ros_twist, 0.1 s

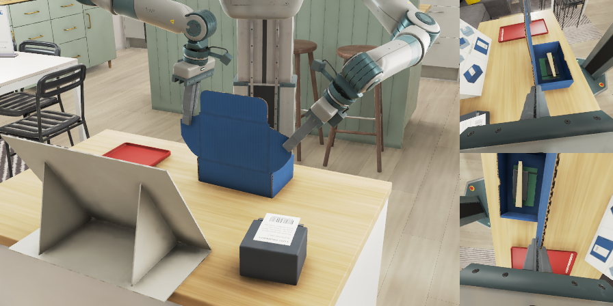R 546 -148 182, -5 -18 -98, 93 -36 1, 2. L 649 133 163, -21 -59 -78, -94 34 -1, 2. Base. Camera 1872 181 674, -90 -15 -40, -15 99 -2

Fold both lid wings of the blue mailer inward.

right_twist: {linear: {x: -0.034, y: 0.023, z: 0.000}, angular: {x: 0.00, y: 0.01, z: -1.12}}
right_gripper: {position: 0.000}
left_twist: {linear: {x: -0.052, y: 0.010, z: -0.005}, angular: {x: 0.00, y: -0.02, z: 1.14}}
left_gripper: {position: 0.000}
cmd_vel: {linear: {x: 0.000, y: 0.000}, angular: {z: 0.00}}
